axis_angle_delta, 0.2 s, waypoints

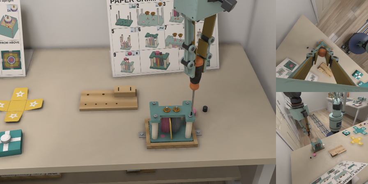R 495 -700 288, -1 0 -100, -55 83 0, 29. Base. Camera -322 -510 869, 77 -3 -63, -5 -100 0

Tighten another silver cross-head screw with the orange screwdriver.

position: -0.1 -0.1 -0.6; rotation: -0.01 -0.01 -1.00 39.3; gripper: 2.0
base: 0.0 0.0 0.0
